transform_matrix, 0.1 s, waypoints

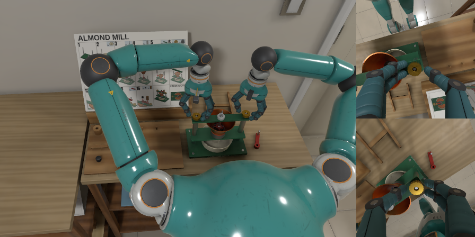R 405 -110 181, 0 0 -100, -59 -81 0, 35, tips 0 -26 146, 12 25 146, -12 26 147. L 408 71 182, -16 1 -99, 30 95 -4, 34, tips 0 26 146, 12 -25 147, -12 -25 146. Base. Camera -191 207 890, 63 -8 -77, -9 -100 2
right matrix: 0.809 -0.587 -0.003 0.405 -0.587 -0.809 0.002 -0.110 -0.004 0.000 -1.000 0.181; gripper: 0.035; thumb: 0.000 -0.026 0.146; index: 0.012 0.025 0.146; middle: -0.012 0.026 0.147
left matrix: -0.939 0.303 -0.160 0.408 0.305 0.952 0.013 0.071 0.157 -0.037 -0.987 0.182; gripper: 0.034; thumb: 0.000 0.026 0.146; index: 0.012 -0.025 0.147; middle: -0.012 -0.025 0.146
base: 0.000 0.000 0.000

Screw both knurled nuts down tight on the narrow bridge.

right matrix: 0.799 -0.601 -0.003 0.406 -0.601 -0.799 0.002 -0.109 -0.004 0.000 -1.000 0.181; gripper: 0.030; thumb: 0.000 -0.021 0.146; index: 0.012 0.023 0.146; middle: -0.012 0.022 0.147
left matrix: -0.935 0.318 -0.160 0.408 0.320 0.947 0.016 0.071 0.156 -0.036 -0.987 0.182; gripper: 0.030; thumb: 0.000 0.021 0.146; index: 0.012 -0.021 0.147; middle: -0.012 -0.022 0.147
